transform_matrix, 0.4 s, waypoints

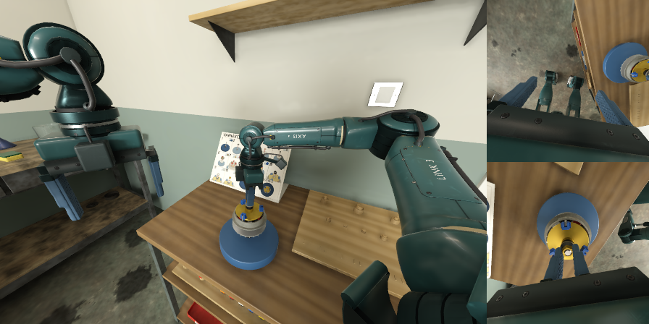R 460 -272 187, 1 2 -100, -93 38 0, 18. L 416 24 332, 0 0 -100, 0 -100 0, 110. Base. Head -30 25. Camera 109 -46 511, 79 -45 -42, -50 -87 0
right matrix: -0.378 -0.926 0.014 0.460 -0.925 0.378 0.023 -0.272 -0.027 -0.005 -1.000 0.187; gripper: 0.018
left matrix: 1.000 0.000 0.000 0.416 0.000 -1.000 0.000 0.024 0.000 0.000 -1.000 0.332; gripper: 0.110
base: 0.000 0.000 0.000
head: -0.524 0.435

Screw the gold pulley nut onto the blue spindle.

right gripper: 0.033
head: -0.523 0.435
